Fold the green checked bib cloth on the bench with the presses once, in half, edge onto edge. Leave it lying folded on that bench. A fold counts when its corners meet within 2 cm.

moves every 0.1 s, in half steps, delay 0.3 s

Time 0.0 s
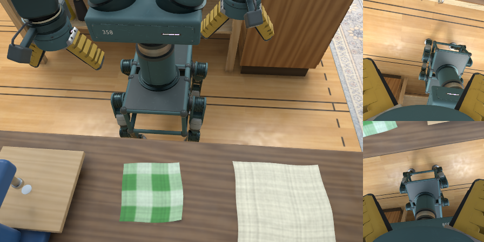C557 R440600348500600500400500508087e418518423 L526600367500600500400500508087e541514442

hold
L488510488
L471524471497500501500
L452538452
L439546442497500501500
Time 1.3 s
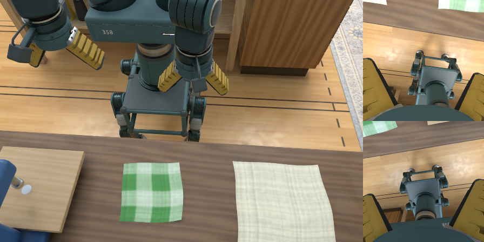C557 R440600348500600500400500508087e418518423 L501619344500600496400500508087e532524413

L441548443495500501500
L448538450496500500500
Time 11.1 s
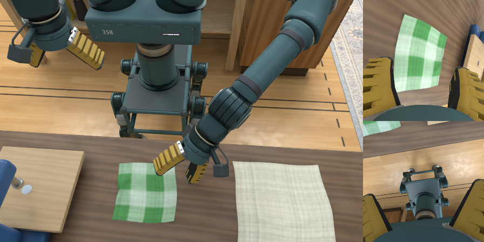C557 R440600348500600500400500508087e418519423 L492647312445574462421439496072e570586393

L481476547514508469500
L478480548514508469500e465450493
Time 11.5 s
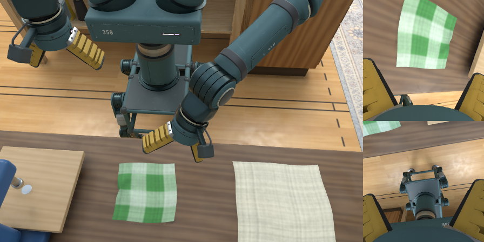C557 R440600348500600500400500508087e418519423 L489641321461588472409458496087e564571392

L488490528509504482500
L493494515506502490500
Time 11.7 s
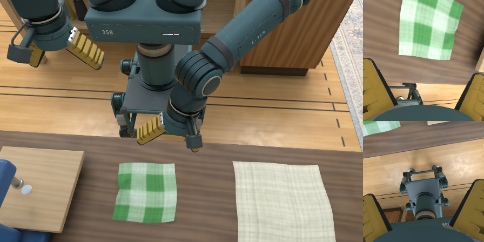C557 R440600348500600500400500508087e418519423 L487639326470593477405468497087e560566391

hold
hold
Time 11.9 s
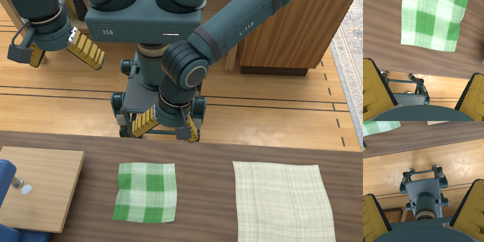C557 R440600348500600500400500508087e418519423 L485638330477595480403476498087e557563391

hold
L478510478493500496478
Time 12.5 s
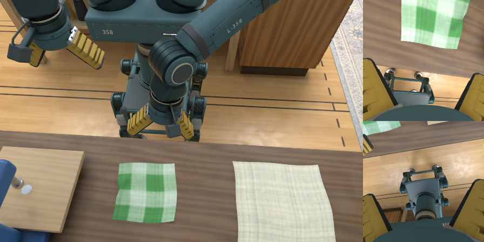C557 R440600348500600500400500508087e418518423 L481640327483596478402482499082e552564387

L430552434473500483500e406540455
L436562440474500485500e411548462
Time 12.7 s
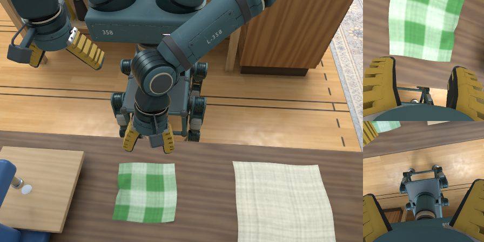C557 R440600348500600500400500508087e418519423 L473644320488595470401487500049e543567381

L443568447478500487500
L463564464486500492500
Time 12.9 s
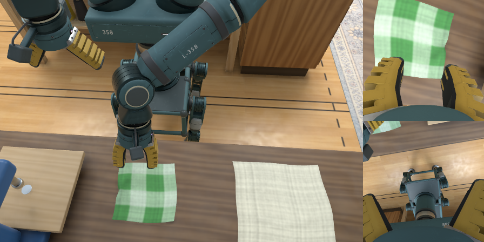C557 R440600348500600500400500508087e418518423 L466649313494592462400493501048e533571377

L481554481
L494532494
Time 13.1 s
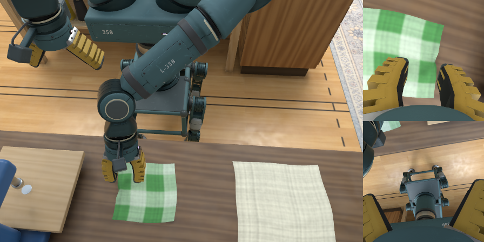C557 R440600348500600500400500508087e418519423 L460656308498589455400499501030e524577373

hold
hold
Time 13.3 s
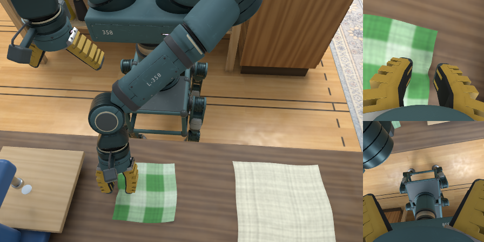C557 R440600348500600500400500508087e418519423 L458661306500588453400500501030e520581372

hold
L501500498
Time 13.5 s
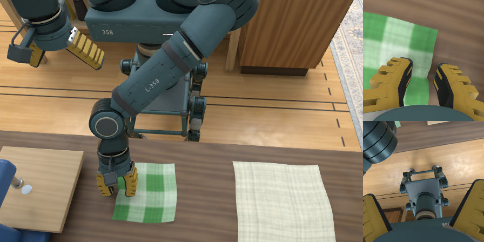C557 R440600348500600500400500508087e418519423 L458663305499588453400500501030e520582372

L502504497
L505508496
L504512498
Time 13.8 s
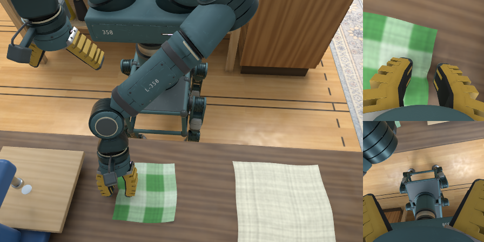C557 R440600348500600500400500508087e418519423 L458663305499588453400500501030e520582372

L503512499
L500512500
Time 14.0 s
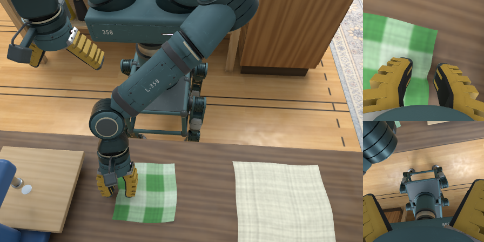C557 R440600348500600500400500508087e418519423 L458663305499588453400500501030e520582372

L500500500
hold
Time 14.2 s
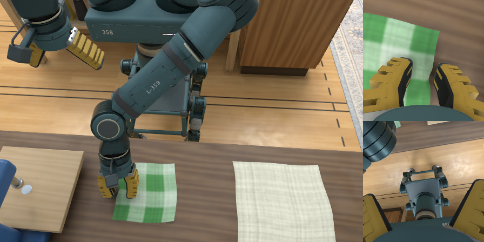C557 R440600348500600500400500508087e418519423 L458665305499588453400500501030e520583371

hold
hold
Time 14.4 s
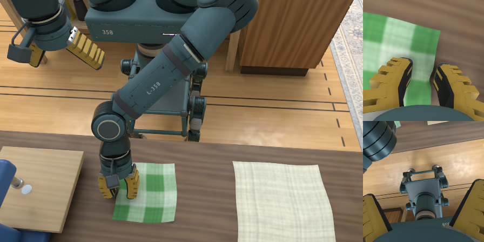C557 R440600348500600500400500508087e418519423 L458665305500588453400500501030e520583371

hold
hold
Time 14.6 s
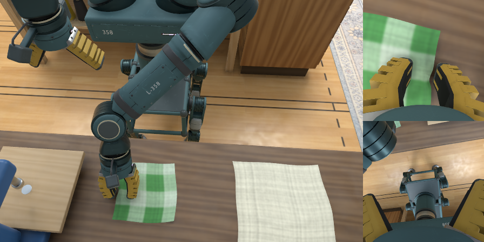C557 R440600348500600500400500508087e418519423 L458665305499588453400500501030e520583371

L500504500
L499506502500500500469
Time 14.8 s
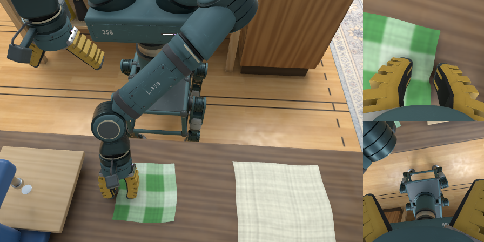C557 R440600348500600500400500508087e418519423 L458665305499588453400500501030e520583371

L499508502
hold
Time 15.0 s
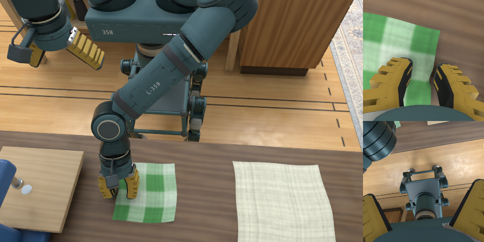C557 R440600348500600500400500508087e418519423 L458665305499588453400500501030e520583371

hold
L500506500
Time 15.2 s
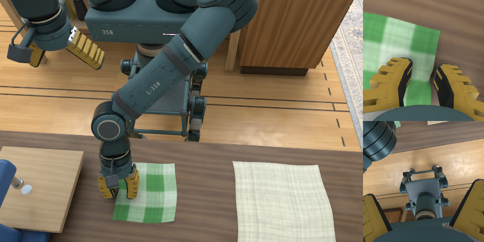C557 R440600348500600500400500508087e418518423 L458665305500588453400500501030e520583371

hold
L500508500
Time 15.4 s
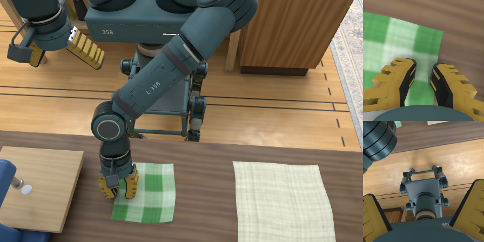C557 R440600348500600500400500508087e418519423 L458665305500588453400500501001e520583371

L500506500
L500502500
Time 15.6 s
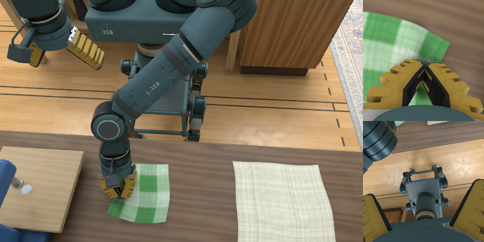C557 R440600348500600500400500508087e418519423 L458665305500588453400500501000e520583371

L500498500
L500496500
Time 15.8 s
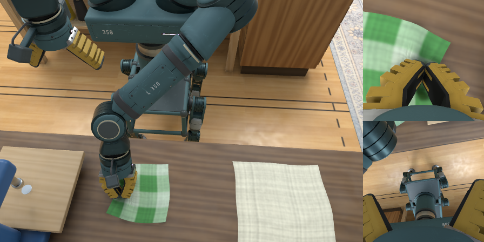C557 R440600348500600500400500508087e418519423 L458665305499588453400500501000e520583371

L500496500
hold
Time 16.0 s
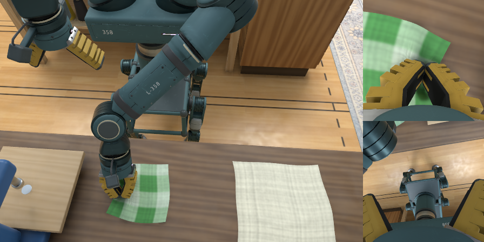C557 R440600348500600500400500508087e418519423 L458665305500588453400500501000e520583371

hold
hold
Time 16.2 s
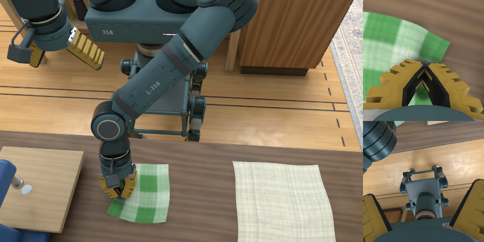C557 R440600348500600500400500508087e418519423 L458664305499588453400500501000e520582372

L503498499501500514500
L504498500500500528500
L509496501500500535500
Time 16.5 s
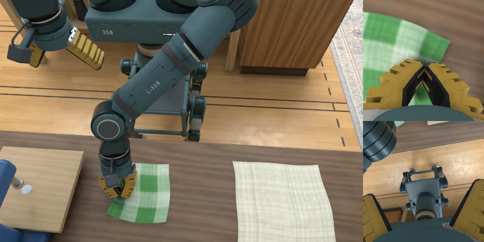C557 R440600348500600500400500508087e418519423 L458664305499588453400500501000e520582372

L507496500501500538500
L507496500502500539500
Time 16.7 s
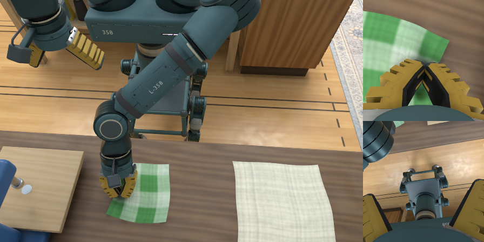C557 R440600348500600500400500508087e418519423 L459664305491588453400491501000e524583372

L507498500501500538500e560526513
L507498500501502538500
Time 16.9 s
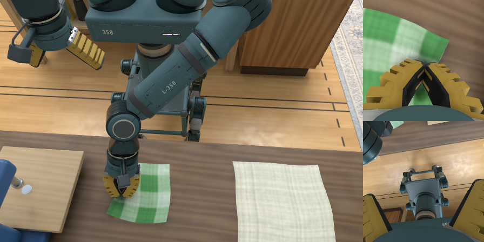C557 R440600348500600500400500508087e418519423 L459663305480586453402478501000e530584373

L507498500501502538500
L509498501501500538500
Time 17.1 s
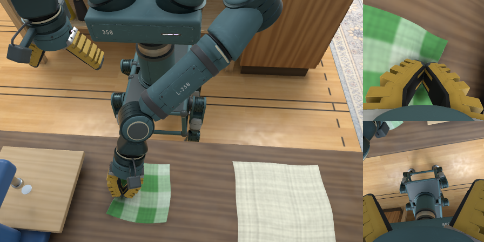C557 R440600348500600500400500508087e418519423 L460663305469583453406465501000e536586374

L509498501501500538500
L510496499500500539500
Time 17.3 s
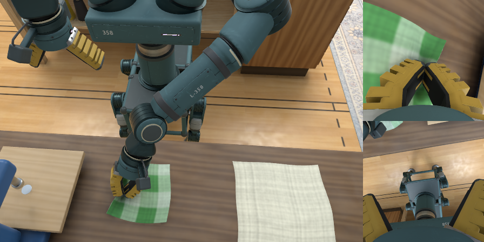C557 R440600348500600500400500508087e418519423 L461663305457578454412453501000e541589376

L510496499500500539500
L510496499501500538500
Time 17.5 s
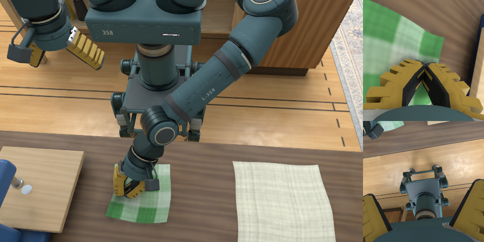C557 R440600348500600500400500508087e418519423 L462662305448572454419442501000e546592377

L512498500501500538500
L512498500501500533500
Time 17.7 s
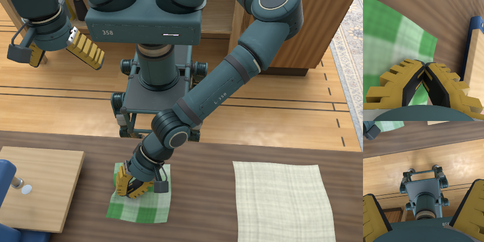C557 R440600348500600500400500508087e418519423 L463662305438564454428431501000e551597379

L512498500500500528500
L505496499499500518500
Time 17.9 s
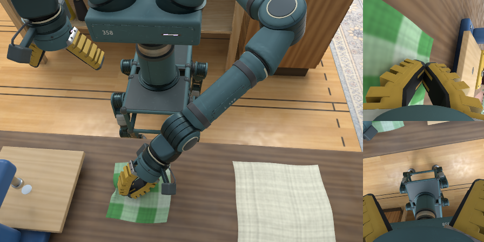C557 R440600348500600500400500508087e418519423 L464661305430555454438422500000e556606382

hold
hold
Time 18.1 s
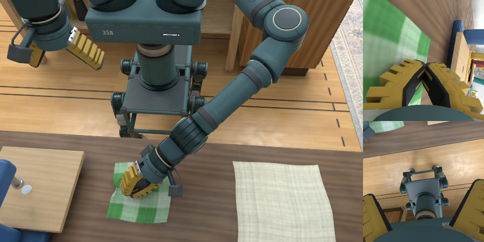C557 R440600348500600500400500508087e418519423 L465661305425548454446416500000e559616385

hold
L495496501503502488500
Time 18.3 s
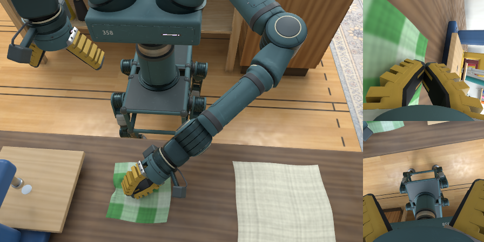C557 R440600348500600500400500508087e418519423 L465661305424545454449414500000e559619387

L492492502504504477500
L489488503503504472500e475414471
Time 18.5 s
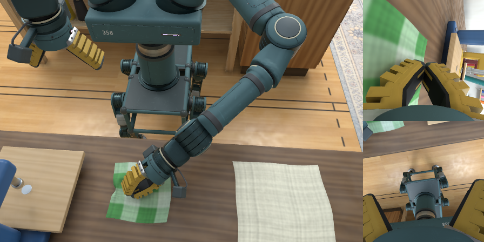C557 R440600348500600500400500508087e418519423 L465661305424545454449414500000e559619387

L489492503504502470500e471416475
L490492501504502470500
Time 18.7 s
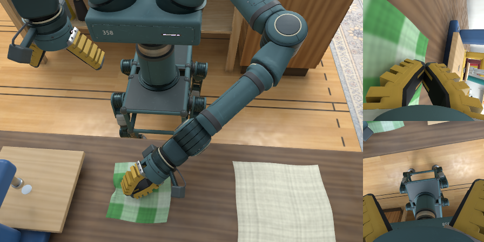C557 R440600348500600500400500508087e418519423 L464660305427551456443418500000e558612384

L490494501506502471510
L490494501506502471507
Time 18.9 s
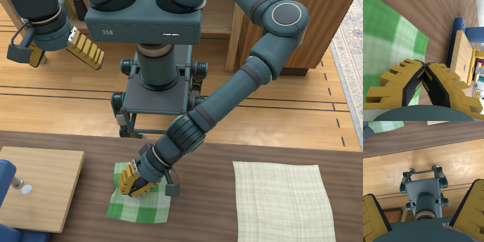C557 R440600348500600500400500508087e418518423 L463659305432559457434425500000e555603381

L488496500504504470510
L488498500504504470500
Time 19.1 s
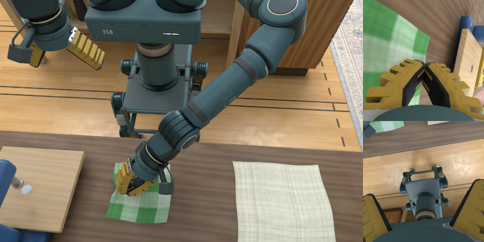C557 R440600348500600500400500508087e418518423 L462659305438567459427432499000e551597379

L488498500505502468517
L490498501504502470500
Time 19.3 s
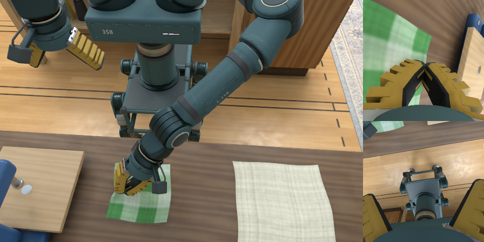C557 R440600348500600500400500508087e418518423 L461658305445574460420440499000e547592377

L490500501504504470512
L490504501504504470500
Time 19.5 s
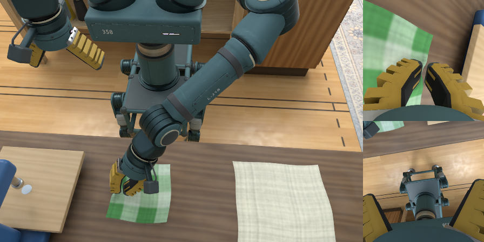C557 R440600348500600500400500508087e418518423 L460658305453580462414449499011e542588376

L487504502506502471504e451488489
L487504502504502470500e448490490
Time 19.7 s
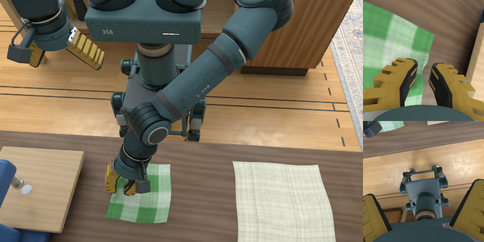C557 R440600348500600500400500508087e418518423 L459658305462585464409458499025e537585375

L489506503504502470500e448496490
L488508500504502470500e442496491
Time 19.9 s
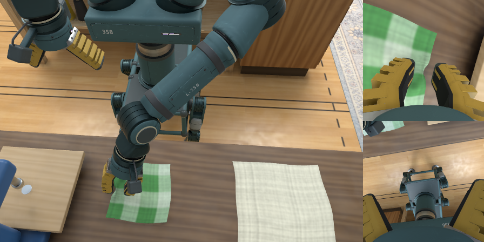C557 R440600348500600500400500508087e418518423 L458658305470589466405468500031e532583373

L488510500506502471500
L490510501505504473500
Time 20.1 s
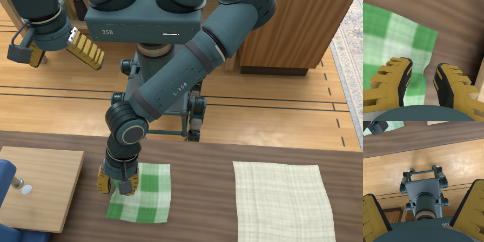C557 R440600348500600500400500508087e418518423 L457659306480592467402479500031e527583372

L492508502503502476500
L495506501502502485500
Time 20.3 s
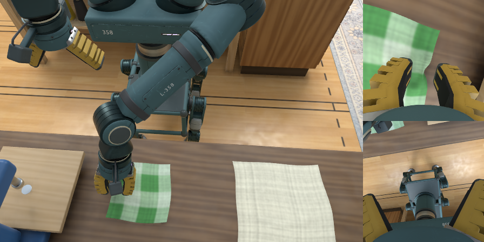C557 R440600348500600500400500508087e418519423 L456660306489595469401489500031e520583372

hold
hold
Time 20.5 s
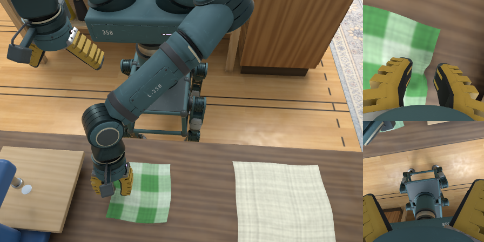C557 R440600348500600500400500508087e418519423 L455661306498595470400498502031e516583371

hold
L501500503
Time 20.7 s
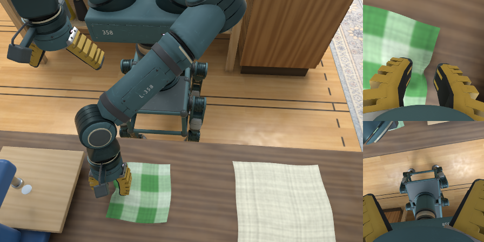C557 R440600348500600500400500508087e418519423 L454661306500596471400500502031e514583371

L501504505
L502506508
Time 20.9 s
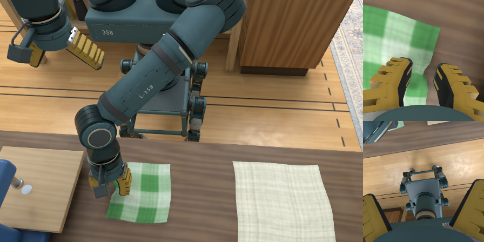C557 R440600348500600500400500508087e418519423 L454661306500596471400500502031e514583371

L502508508500502500500
L503508507
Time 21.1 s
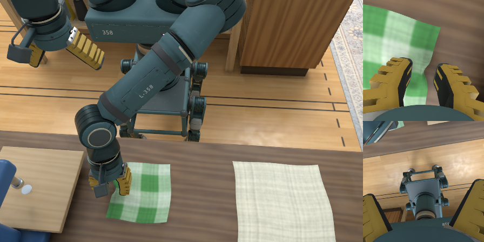C557 R440600348500600500400500508087e418519423 L454661306500596471400500502031e514583371

L502510504
L501512503
